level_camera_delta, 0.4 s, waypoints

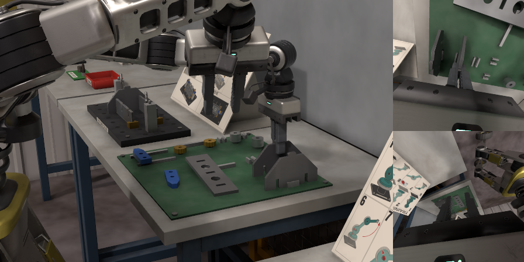R 28 267 925, -7 92 40, -99 -1 -16, 30. L 166 499 1360, 0 100 0, -37 0 93, 6. Base. Camera 1395, -1 32 95, 100 4 0

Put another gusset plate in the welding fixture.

R499500500500500500500 L408441607500500500494 B500500500
